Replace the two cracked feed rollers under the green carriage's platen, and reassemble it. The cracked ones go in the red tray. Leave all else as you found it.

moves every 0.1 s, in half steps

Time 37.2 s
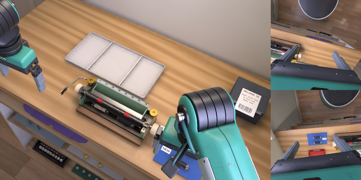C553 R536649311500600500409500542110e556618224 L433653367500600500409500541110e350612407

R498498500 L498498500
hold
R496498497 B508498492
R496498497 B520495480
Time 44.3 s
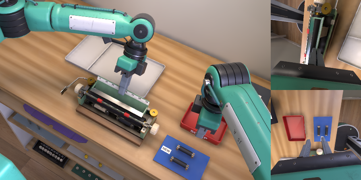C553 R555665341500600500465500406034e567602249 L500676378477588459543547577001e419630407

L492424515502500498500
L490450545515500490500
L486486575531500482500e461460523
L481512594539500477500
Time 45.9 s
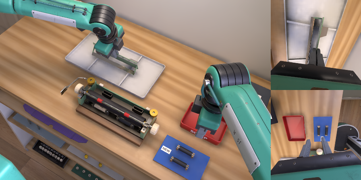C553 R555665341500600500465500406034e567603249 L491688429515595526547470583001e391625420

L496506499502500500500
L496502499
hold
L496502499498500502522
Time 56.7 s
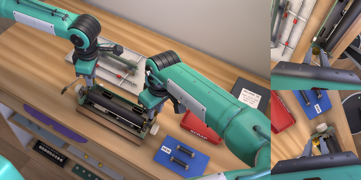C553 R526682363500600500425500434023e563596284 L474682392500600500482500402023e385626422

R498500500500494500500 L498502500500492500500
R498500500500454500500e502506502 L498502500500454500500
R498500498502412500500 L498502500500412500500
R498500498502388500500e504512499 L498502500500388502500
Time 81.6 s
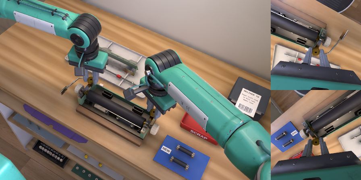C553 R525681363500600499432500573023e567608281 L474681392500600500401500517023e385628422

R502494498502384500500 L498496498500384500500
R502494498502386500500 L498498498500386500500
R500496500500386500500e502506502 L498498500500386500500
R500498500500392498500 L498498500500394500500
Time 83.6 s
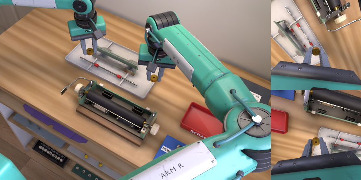C553 R525675394500600499401500515023e557607308 L470675421500600499403500474023e377625423

R496514604502548498500 L485506599502574500500e492500501
R497522600502548500500 L487508599502574500500e502502500
R498540578502536500500 L488516593502576500500e506506501
R499556552502522498500 L487524585500572500500
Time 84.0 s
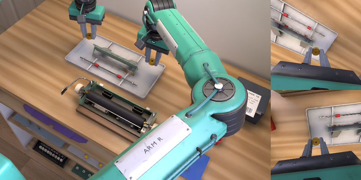C553 R525680415500600499411500545023e546611325 L467678442500600500404500527023e375626424

R501568524500510498500 L492538561500550500500
R499570506 L495554538502524498500
R500566498 L498564516
R500554498502500500500e492528511 L497568504502502500500
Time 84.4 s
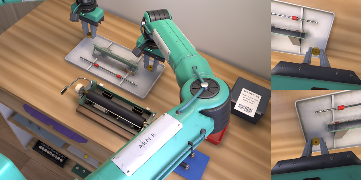C553 R525695419500600499413501549023e544619329 L466689452500600500413500549023e376631423

R499530496 L498562498
R498508498 L498550498e512520498
L500526498e508510497
hold
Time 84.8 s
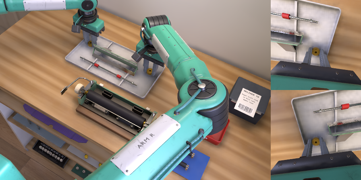C553 R525698419500600500413500549023e543620330 L465699452500600500413500549023e377636423

L500502498
hold
R498504498500500500510 L500502498500500500510
hold
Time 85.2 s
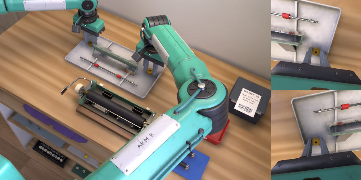C553 R525699419500600500413500549033e543620330 L465699452500600500413500549031e377636423

R500500498
hold
R499490496 L498490498
R498472498 L498468498
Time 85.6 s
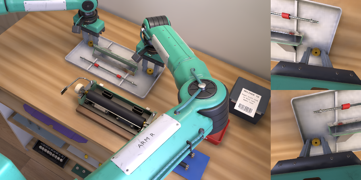C553 R525699418500600500413500549033e543620330 L466699452500600500413500549033e377636423

R500446498 L498442498
R501418494 L499414492
R498406486 L501402480e504454503
R497414459 L505414450
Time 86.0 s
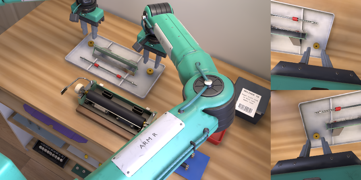C553 R525684417500600500413500549033e545613327 L466684451500600500413500549033e376628423

R499436429500500500489 L507442420500500500488
R500462407 L512468399
R500482395e549478422 L513486391
R500494393e545484421 L513494389
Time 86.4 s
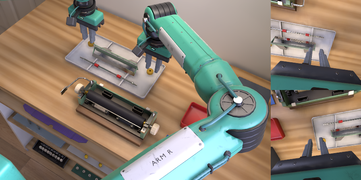C553 R525675400501600501413500549022e554606312 L468676431500600501413500549021e375625424

R500494393498500502500e541490421 L511494390498500500500
R498496393e537496418 L511494390
R498494393 L511494388
R498494395 L511494388
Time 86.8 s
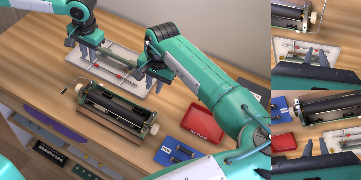C553 R525674378500600500413500549022e562604294 L470675408500600501413500549021e379625423

R497496399 L510496396e537494493
R498510423 L507508420e531502494
R498520451 L503520448e521514497
R497518479 L499518478e510514499
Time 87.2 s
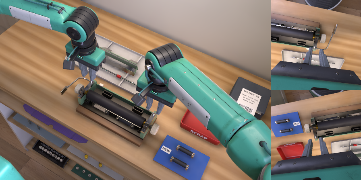C553 R525675362500600500413500549022e567605280 L472675392500600501413500549021e385625422

hold
L498498500
hold
R498498498
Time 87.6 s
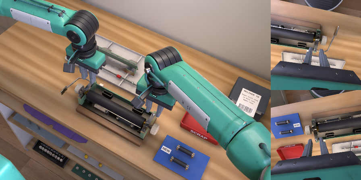C553 R525677361500600500413500549022e567606279 L472677390500600500413500549021e385626422

hold
R498508500 L498508500
R496524499 L498522500
R496534499 L498534500
